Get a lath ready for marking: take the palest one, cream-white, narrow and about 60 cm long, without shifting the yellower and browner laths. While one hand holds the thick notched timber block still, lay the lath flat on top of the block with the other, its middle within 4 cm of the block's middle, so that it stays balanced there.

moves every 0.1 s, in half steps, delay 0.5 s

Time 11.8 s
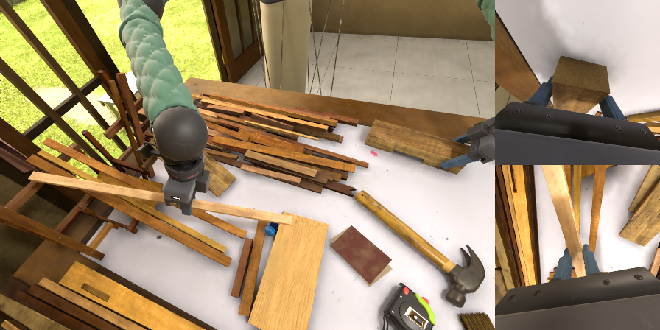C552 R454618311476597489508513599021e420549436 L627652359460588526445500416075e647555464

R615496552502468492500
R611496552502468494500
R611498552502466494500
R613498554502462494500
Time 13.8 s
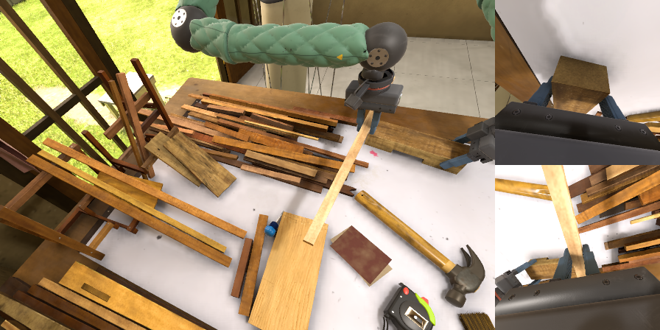C552 R567622363511599492416513552021e451570431 L627652359461588526445500416075e646555464

R599524548500498498500
R585530540
R567544533500498500500
R544554523
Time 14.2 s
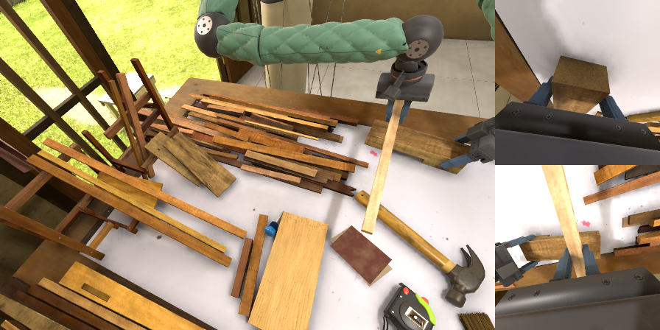C552 R590625374512599494412514545021e467575429 L627652359461588526445500416075e646555464

R522554514
R510544508
R504532504
R500520504498500500500
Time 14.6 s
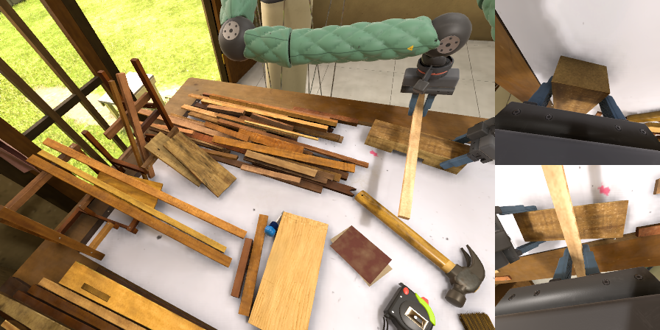C552 R610631383513599494411514544021e483580429 L627652359461588526445500416075e646555464

R500508502
hold
hold
hold
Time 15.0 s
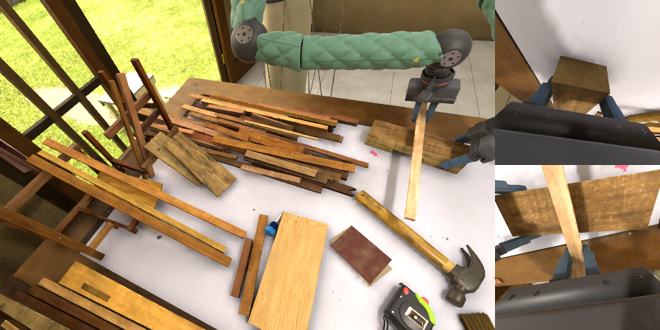C552 R616642386512599495411513543021e490584432 L627652359461588526445500416075e646555464

L500490514
hold
R500494504
hold
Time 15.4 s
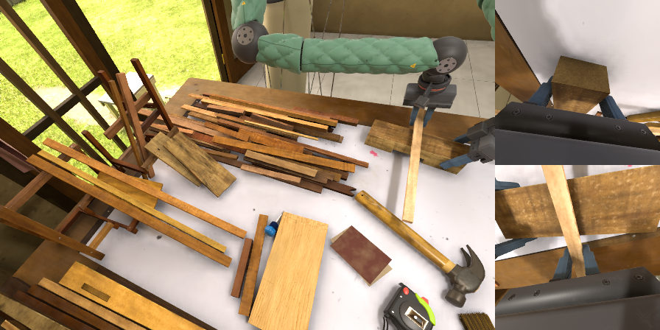C552 R616645386512599494411514543021e490585433 L627652359461588526445500416075e646555464

R500494504
L498490512
hold
hold
R502504502
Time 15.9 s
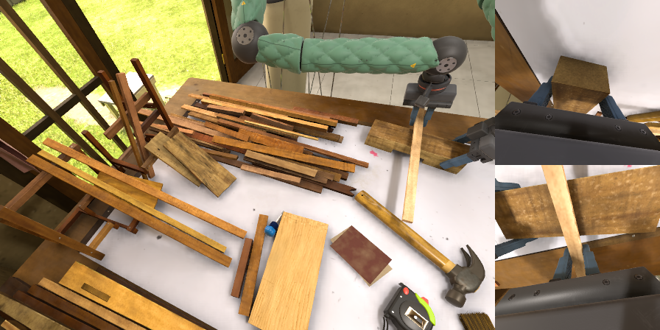C552 R616645386512599494411514543021e490585433 L627652359461588526445500416075e647555464

R502510502
R500514502498498500500
R500512502
R500508502
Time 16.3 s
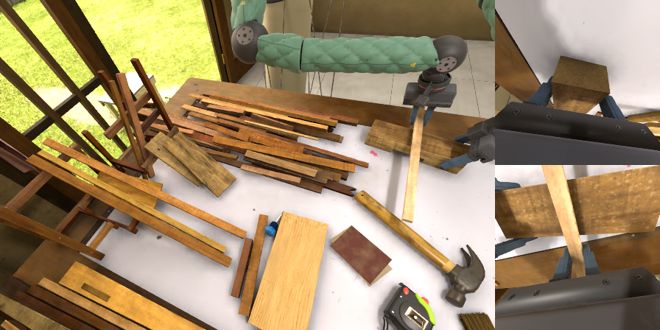C552 R616644386512599494411514543021e490585433 L627652359461588526445500416075e646555464

R500504502498500500525
hold
hold
hold
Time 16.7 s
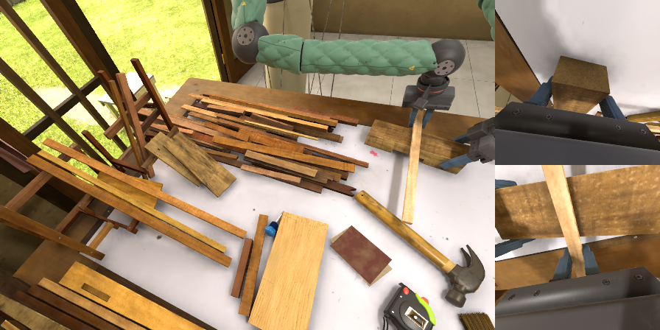C552 R616647386513599494410514542021e490585433 L627652359461588526445500416075e646555464

L500490514500500500535
R500492504
R500484504
R498474504
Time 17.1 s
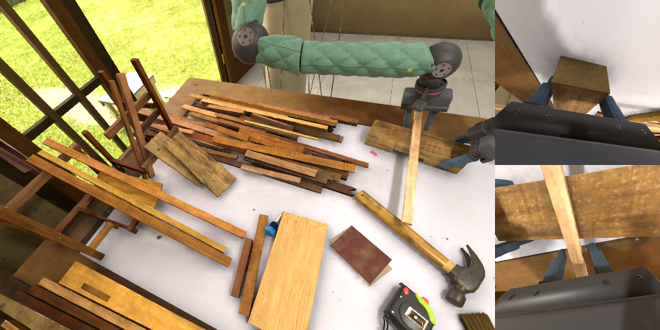C552 R616648386513599493410514542046e490586434 L627652359461588526445500416075e646555464

R496464504 L498490512
R494452506
R494440508
R490430512 L502484510
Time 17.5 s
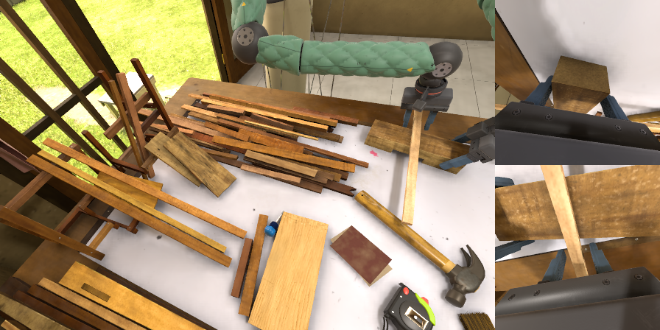C552 R616648386513599493410515542046e490586434 L627652359461588526445500416092e647555465

R486422516 L508474506
R482420520 L516458500
R480422524 L520442496
R481424526 L526424491
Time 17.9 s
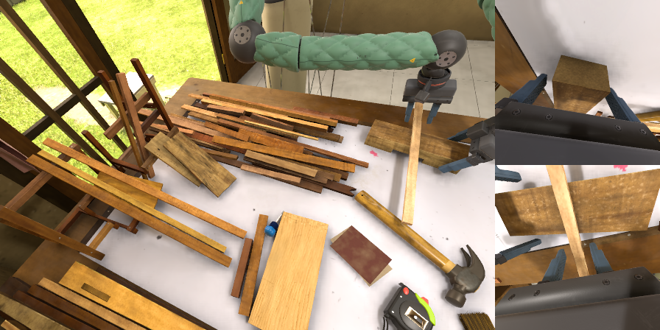C552 R615640387513599493411515542046e488584432 L627652359461588526445500416110e647555464

R479430526 L530410491
R482442522 L526400490
R486454520 L524398492
R490466514 L518402494
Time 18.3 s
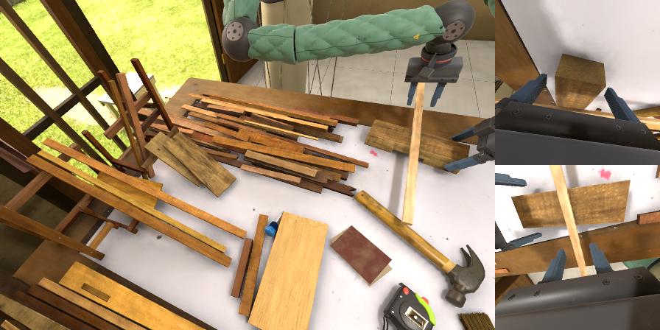C552 R612625390513599493411515542046e484580430 L629647358461588526445500416110e648553464

R492476510 L518410496
L512434498
L508456500
L502480504
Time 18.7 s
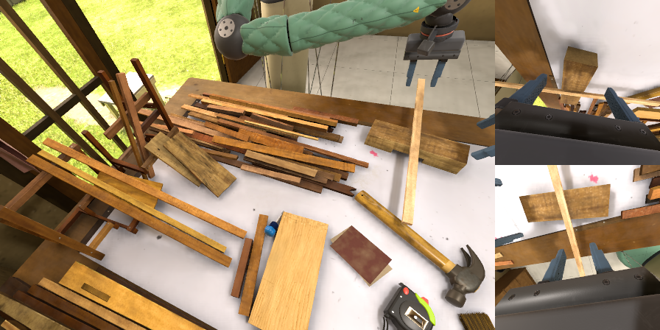C552 R607612395513599493410515542046e479577428 L635630355461588526445500416110e657546464

hold
hold
hold
hold
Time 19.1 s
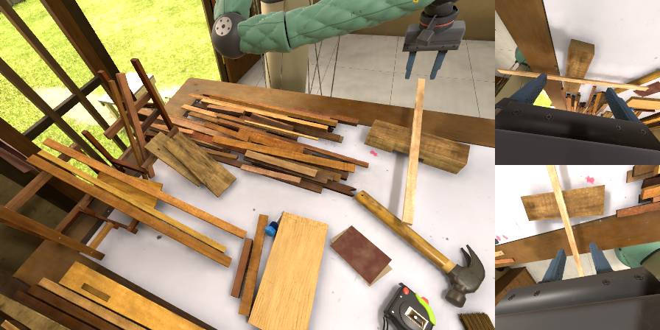C552 R606608396513599493410515542046e477576427 L638614353461588526445500416110e664539464

hold
hold
hold
hold
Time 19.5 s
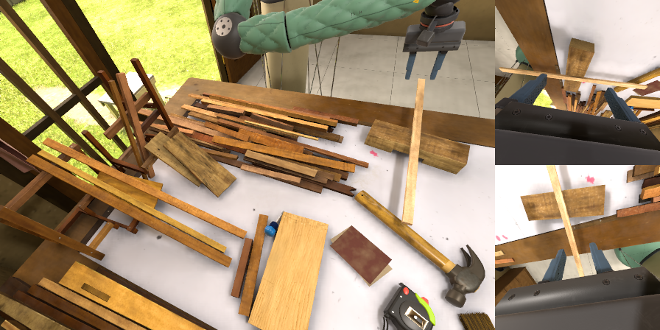C552 R606609396513599493410514542046e478576427 L638613352461588526445500416110e665538464

hold
hold
hold
hold
